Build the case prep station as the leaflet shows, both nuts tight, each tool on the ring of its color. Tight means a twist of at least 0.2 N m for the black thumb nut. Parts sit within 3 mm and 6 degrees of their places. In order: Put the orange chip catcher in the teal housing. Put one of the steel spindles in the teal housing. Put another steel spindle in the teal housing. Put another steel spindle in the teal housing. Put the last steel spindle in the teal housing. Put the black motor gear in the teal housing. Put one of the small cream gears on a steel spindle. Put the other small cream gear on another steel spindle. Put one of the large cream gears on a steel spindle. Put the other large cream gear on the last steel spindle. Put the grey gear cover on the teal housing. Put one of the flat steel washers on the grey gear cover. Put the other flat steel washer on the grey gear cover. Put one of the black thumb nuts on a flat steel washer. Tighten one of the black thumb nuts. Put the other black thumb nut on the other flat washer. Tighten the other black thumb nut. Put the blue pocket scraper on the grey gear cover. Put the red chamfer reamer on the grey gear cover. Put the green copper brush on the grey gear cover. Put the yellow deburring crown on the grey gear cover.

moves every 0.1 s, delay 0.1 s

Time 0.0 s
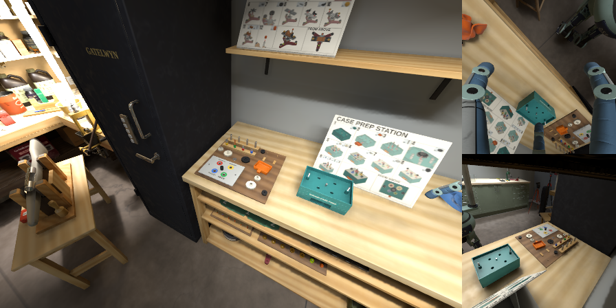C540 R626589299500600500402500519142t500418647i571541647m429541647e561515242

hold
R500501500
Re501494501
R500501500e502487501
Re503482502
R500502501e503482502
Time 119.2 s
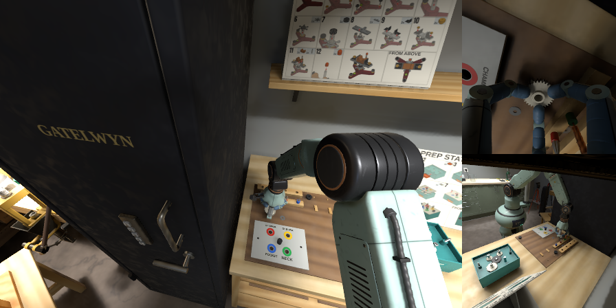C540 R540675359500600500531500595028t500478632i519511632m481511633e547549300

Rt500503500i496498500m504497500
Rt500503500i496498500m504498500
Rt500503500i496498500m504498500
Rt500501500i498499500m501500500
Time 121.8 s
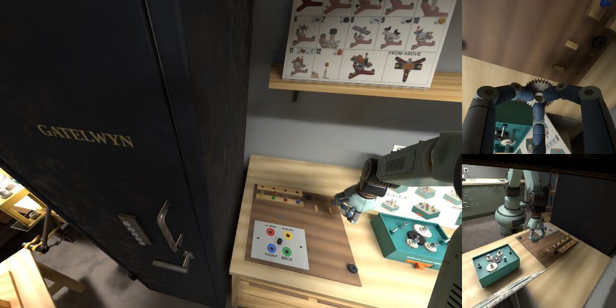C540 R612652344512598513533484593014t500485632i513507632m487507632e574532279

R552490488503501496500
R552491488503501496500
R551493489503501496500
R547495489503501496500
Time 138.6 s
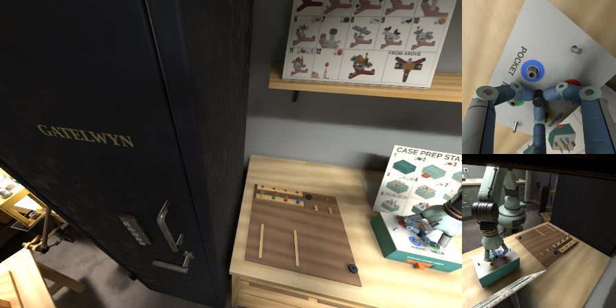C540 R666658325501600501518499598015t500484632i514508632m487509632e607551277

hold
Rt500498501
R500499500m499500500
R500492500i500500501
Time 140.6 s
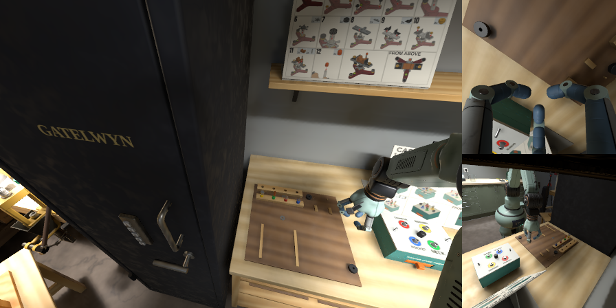C540 R609654339501600500507500600027t500478633i518511633m481511632e577535281

R450507513500497501500
R450507512500497501500
R450507512500497501500
R450508513500496501500
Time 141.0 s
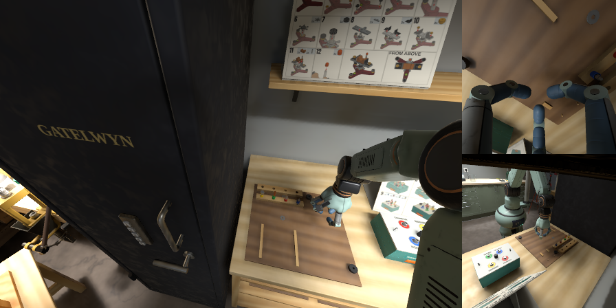C540 R584658344501600500502500600027t500478633i518511633m481511632e566535285

R452510512500496501500
R457510511501497501500
R463510510501497501500
R466513509
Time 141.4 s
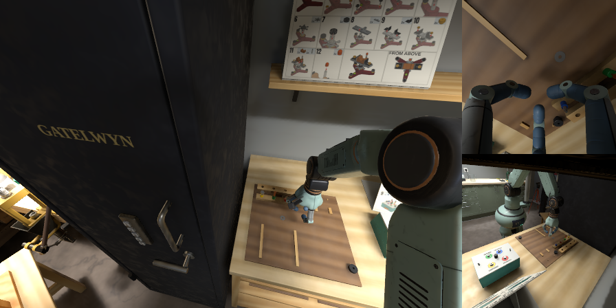C540 R566661349501600500498500600027t500478633i518511633m481511632e559537288

R469517507
R481517505
R493516502
R499510500
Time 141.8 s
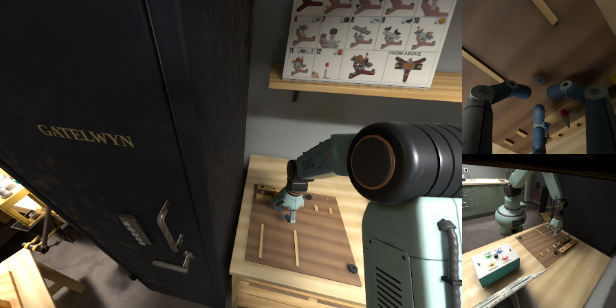C540 R553668352500600500496500600027t500478633i518511633m481511632e554541293

hold
hold
R499507499t500499500i502501500m499501500
R498514498
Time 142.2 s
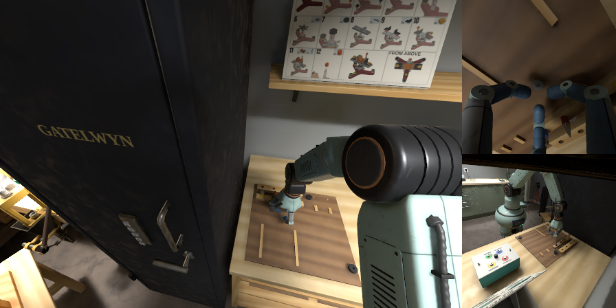C540 R553671352500600500496500600027t500478633i518511633m481511632e554543295

R499517498
R500515499t500499500
R500509500
hold
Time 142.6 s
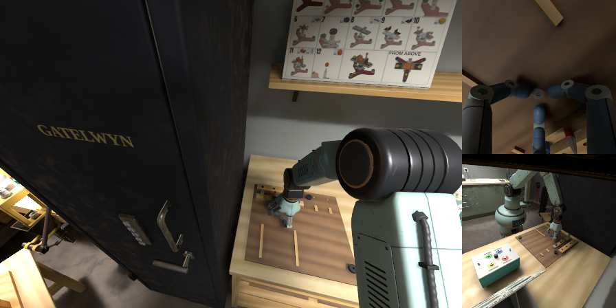C540 R552677351500600500496500600029t500477633i520512633m480512632e553546297

hold
Rt500505500i496498500m504497500
R500501500
hold
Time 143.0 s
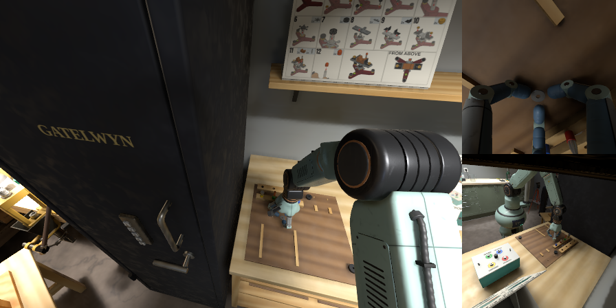C540 R552677351500600500496500600026t500479632i519511632m482511632e553546298

Rt500503500i496498500m504498500
Rt500503500i496498500m504498500
Rt500503500i496498500m504498500
Rt500503500i496498500m504498500
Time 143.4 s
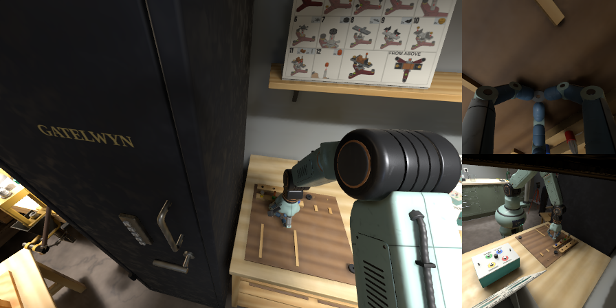C540 R552677351500600500496500600016t500484632i514508632m486508632e553546298

Rt500499500i500499500m501500500
Rt500501499i497498498m503498498
Rt500502498i496497497m504497497
Rt500504498i495497497m505497497
R500498500
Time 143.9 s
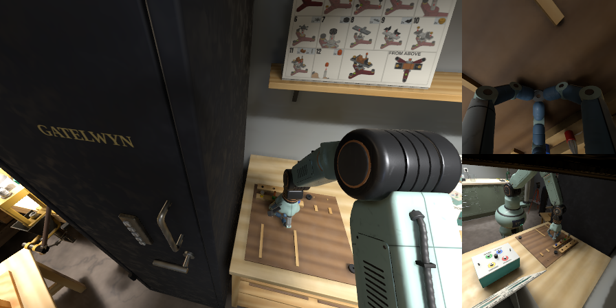C540 R552677351500600500496500600015t500484632i514508632m487507632e553546297

R500494500
R500491500
R501490499
R503489499
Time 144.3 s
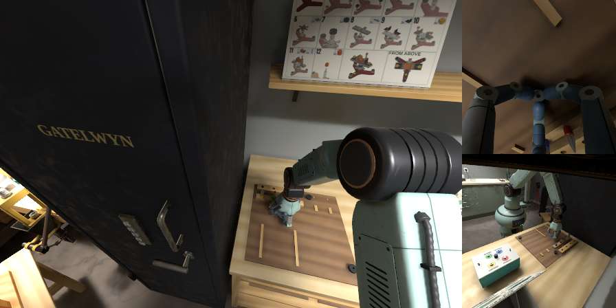C540 R552675351500600500496500600015t500484633i514508633m487508633e553545296

R507487498
R517486496
R527484494
R533484492499499500500
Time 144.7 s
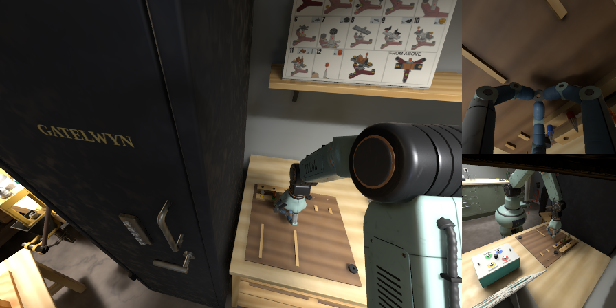C540 R558669350500600500496500600015t500484633i514508633m487508633e555541293

R536485492499497500500
R540487490500496500500
R545486489500496499500
R548486488500496499500
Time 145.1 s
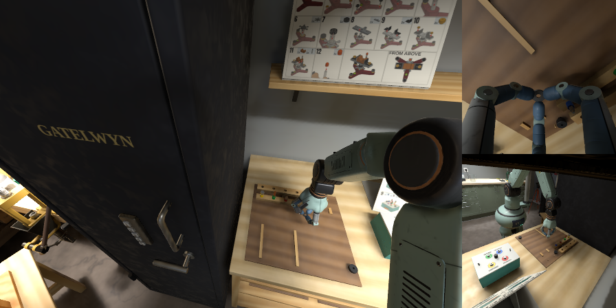C540 R575662346499600500492500600015t500484633i514508633m487508633e563537288

R549487488500496500500
R549488488499496500500
R549488489499497499500
R548488489500497499500
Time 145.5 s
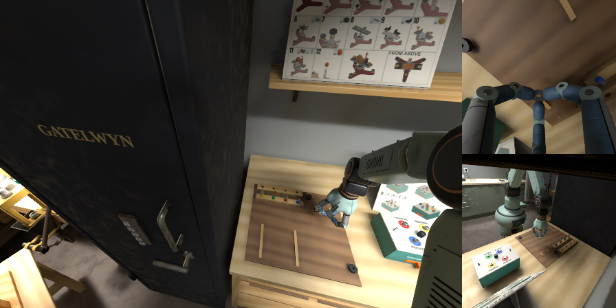C540 R596657341499600500486500599015t500484633i514508633m487508633e571535283

R548489488500497499500
R549489489500496499500
R548489488500496500500
R547491488500496500500
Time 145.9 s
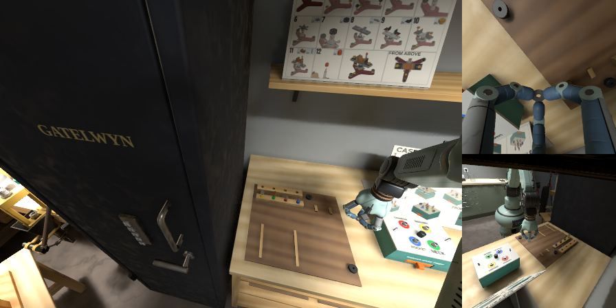C540 R617652337500600500480500598015t500484633i514508633m487508633e580535279

R545492489500496499500
R540494491499496499500
R534497492499497500500
R532501493
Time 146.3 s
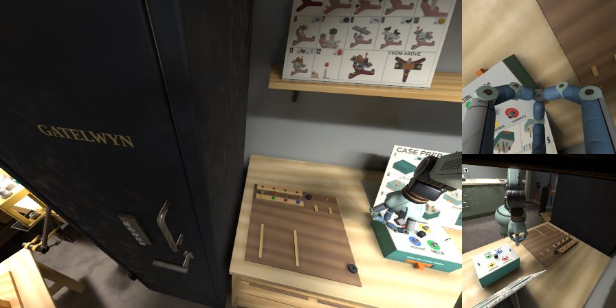C540 R636649332500600500475500597015t500484633i514508633m487508633e588537277

R530504493
R520510495500500499500
R508514498
R501510500
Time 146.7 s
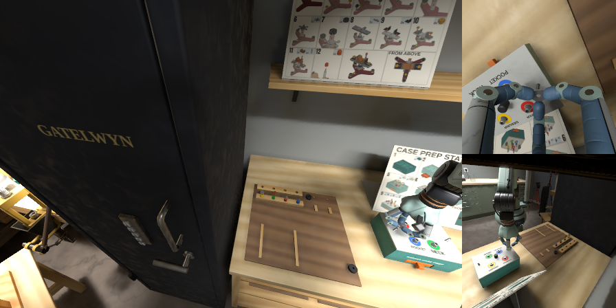C540 R646652330500600500474500597015t500484633i514508633m487508633e595541278

hold
hold
hold
hold
R499501500501500499500
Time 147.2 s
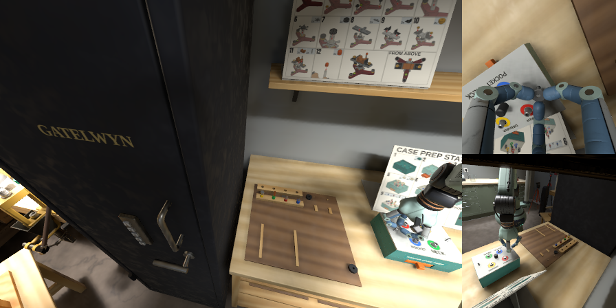C540 R646653330500600500474500597015t500484633i514508633m487508633e596542278

R499502500
R500502500500500500500
R501503500
R501504500
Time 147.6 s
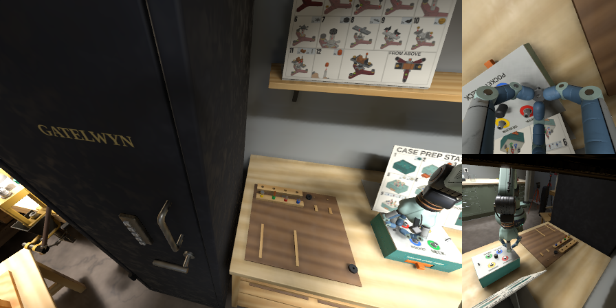C540 R646654330501600500474500597015t500484633i514508633m487508633e596542278

R500505500
R499506500
R500509500
R500510500
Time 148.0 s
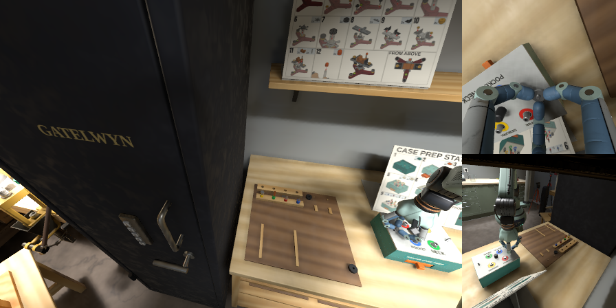C540 R646656330501600500474500597015t500484633i514508633m487507633e596543279

R500507500
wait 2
Rt500502499i497499498m503498498
Rt500499500i500499500m501500500
Rt500498500i502501500m498501500
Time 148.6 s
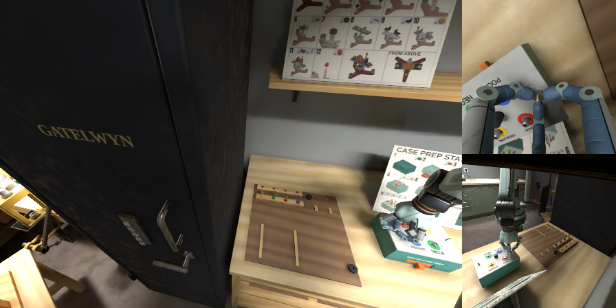C540 R646659330501600500474500597015t500484633i514508632m487507633e597545280

Rt500495500i504502500m496502500
Rt500495500i505503500m495503500
hold
Ri503502501
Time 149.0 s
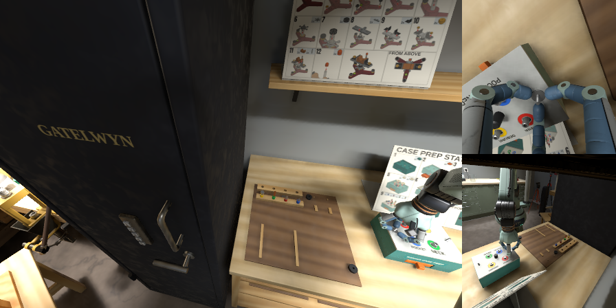C540 R646659330501600500474500597023t500479632i517509632m484509632e597545280

Rt500498501m498501501
R500496500i502501501m498501501
R500488500
R500482500t500501500i501500500
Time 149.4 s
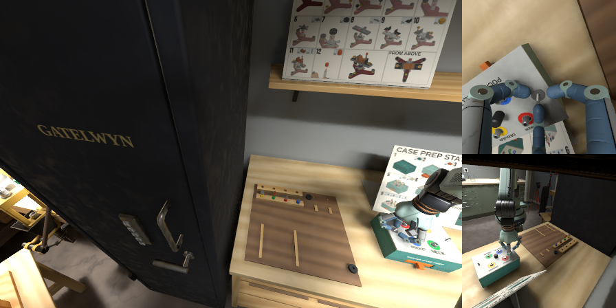C540 R646656330501600500474500597028t500477633i519511633m481511633e596543279

R500481500i499500500
R500487500i499500500
R500494500m501500500
hold
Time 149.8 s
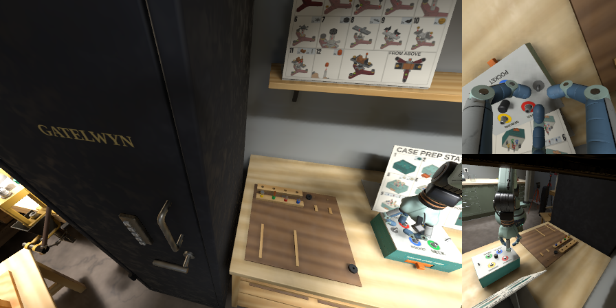C540 R646651330501600500474500597027t500479633i519511633m481511633e595541277

hold
R492501505t500494500i505503500m495503500
R483501511t500488503i515509508m484509508
R474501517500499499500t500481511i523513513m477513513
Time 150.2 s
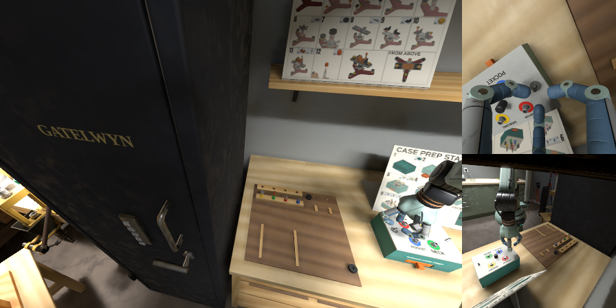C540 R644651331501600500474500597031t500476633i520512633m480512633e594541278

R466502521500499498500t500470512i528516511m472516511
R460503525499499498500t500466509i525514506m475514506
R457503528499499498500t500475504i520511502m481511502
R455503528500499498500
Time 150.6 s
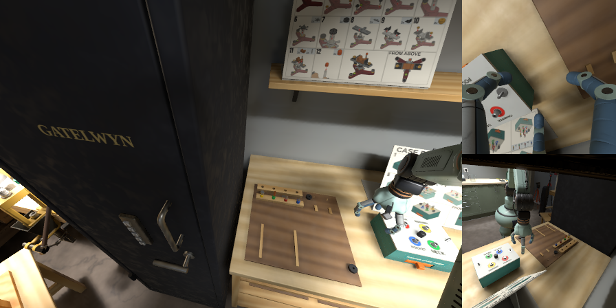C540 R629652341503600499473502596101t500441646i550529646m449529646e587540281

R455503528500499499500
R455503528500499499500t500497500i502501500
R455503529500499498500t500498500
R455503529500499498500
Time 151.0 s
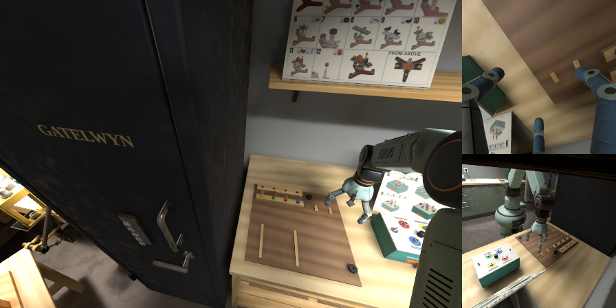C540 R609653353506600499471503596118t500433647i559534647m442534647e578541287

R455504528499499498500
R456505527499499498500
R458506527500499498500
R462507524500499498500
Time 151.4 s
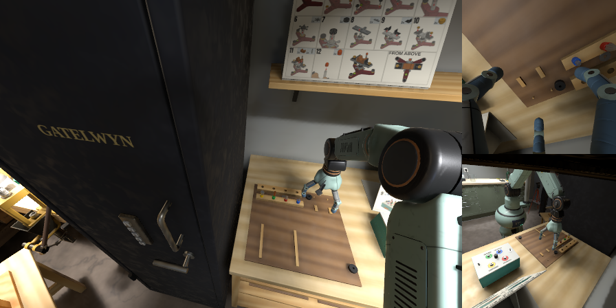C540 R589655365510599498470505595119t500432647i559534647m442534647e568544294

R467507521500499499500
R470510519500499500500
R473514518
R482517512
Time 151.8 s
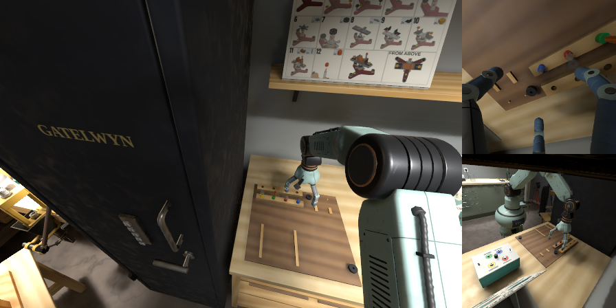C540 R573660374512599497469506595119t500432647i559534647m442534647e560552302

R493516505
R499510500
hold
hold
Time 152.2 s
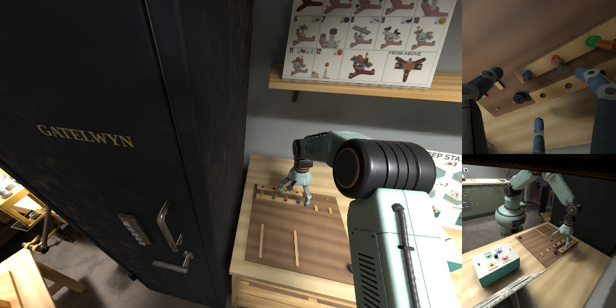C540 R572664375512599498469506595119t500432647i559534647m442534647e559555304

R500500500
R500501500
R500505501
R500509502
R500510502
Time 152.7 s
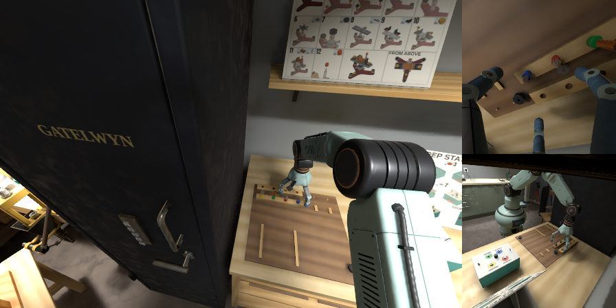C540 R572665376512599498469506595119t500432647i559534647m442534647e559556304

R500509501
R500508501
R500508500
R500508500
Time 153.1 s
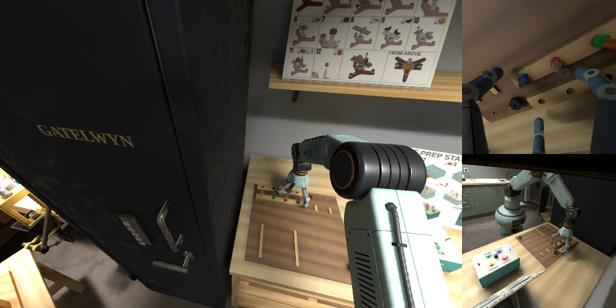C540 R572669376512599498469506595119t500432647i559534647m442534647e559558306

R500507500
R500504500
hold
hold
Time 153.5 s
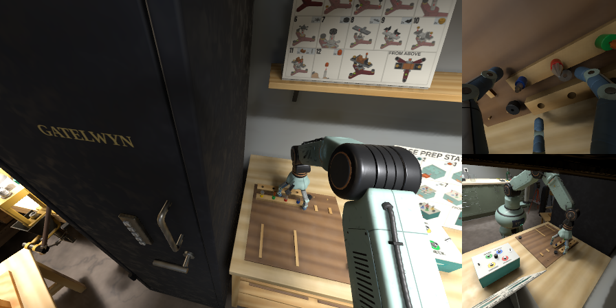C540 R572672376511599498469506595119t500432647i559534646m442534647e559560307

R500501500
R501500500
R505500499
R509500498
R514500497
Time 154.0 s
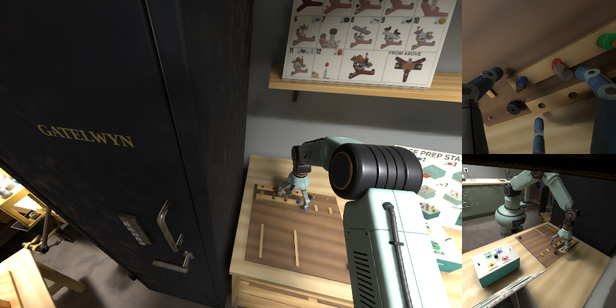C540 R573672376511599498469506595120t500432647i560534646m442534647e560559306

R518500496i499500501
R521500496
R522500496i498500501
R522501495i498499500
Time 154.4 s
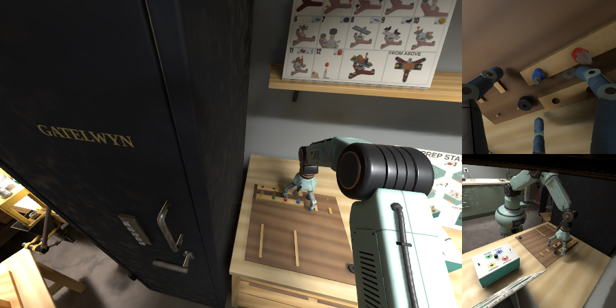C540 R580672375511599498469506595120t500432647i560535647m442534647e563559306

R521501495i498499500
R520501496
R518500496i498499500
R515500497
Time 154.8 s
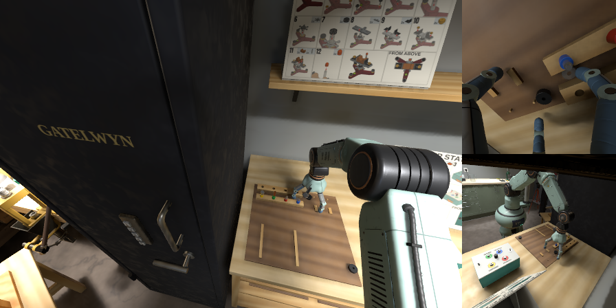C540 R589672373511599498469506595120t500432647i559535647m442534647e568559305

R511500498i498499500
Ri500499500
Ri501500500
R500500500
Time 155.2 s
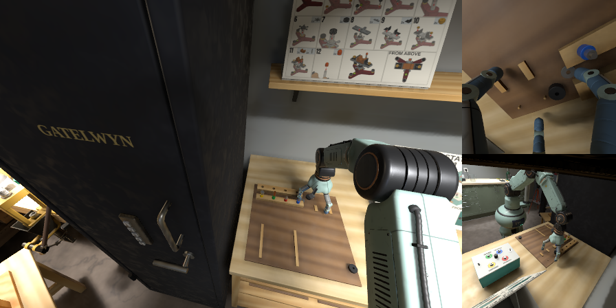C540 R594672372511599498469506595118t500432647i558534647m442534647e570559304

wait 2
R499501499
hold
R502501497i501500500
R505501496
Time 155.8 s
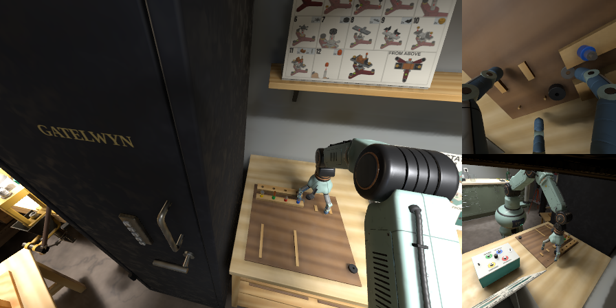C540 R594672372511599498469506595119t500432647i558534647m442534647e570559304

R508501494i501499500
R510501493
R510500493
R509500493i499498501
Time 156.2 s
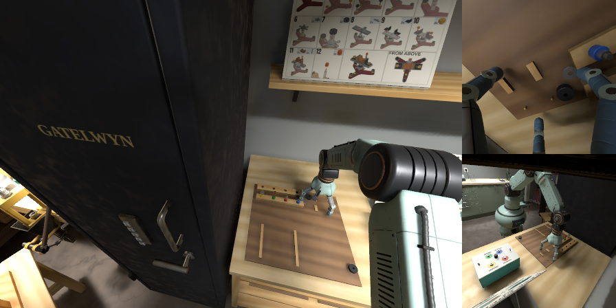C540 R597672369511599498469506595120t500432647i561535646m442534647e572557303

R508500494i498498501
R506501495
hold
R501501499i497498501
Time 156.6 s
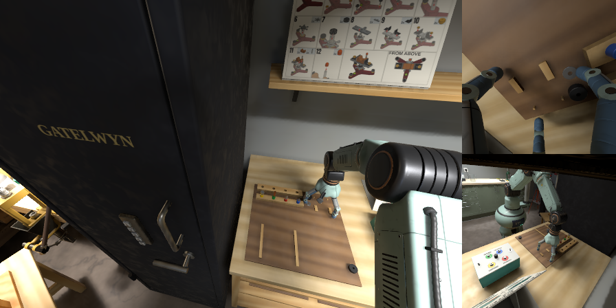C540 R600672367511599498469506595120t500432647i560535646m442534647e574556302

hold
hold
R499498501i497497501
R498494502i497497501
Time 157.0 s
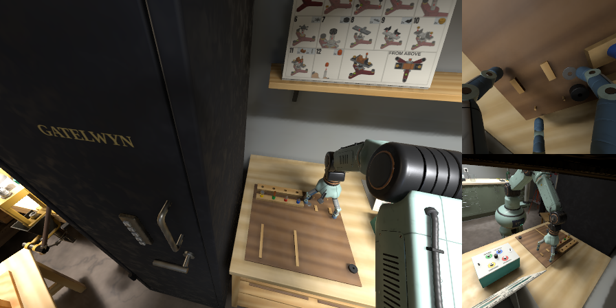C540 R600672367511599498469506595120t500432647i560535647m442534647e574556302

R498488502i499499500
R499485501i501501499
R500485500
R500487500
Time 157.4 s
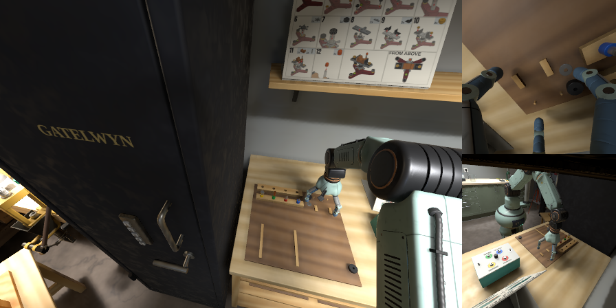C540 R600667367512599498469506595118t500432647i558533647m442534647e573554301

R500493500
R500498500
hold
hold
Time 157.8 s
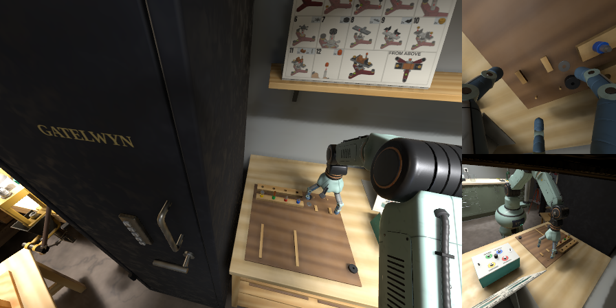C540 R600664367512599498469506595119t500432647i559534646m442534647e572552299

R497501501500503500500t500512500i489494500m510494500
R494502501501506501500
R491503501502509502500t500511500i489494500m510494500
R489503502502512503500t500505500i489494500m510494500
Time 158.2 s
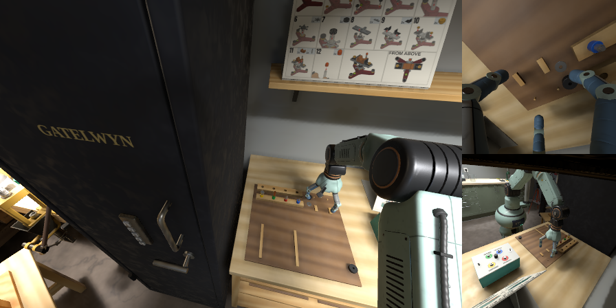C540 R598664367511599498475505597099t500442647i550529646m450529647e572553300

R487504502502514504500t500503500i489494500m510494500
R488504502502515505500t500504500i489494497m510494498
R490504502502514504500t500507500i489494493m510494494
R492503501501513504500t500508500i488493487m510494490
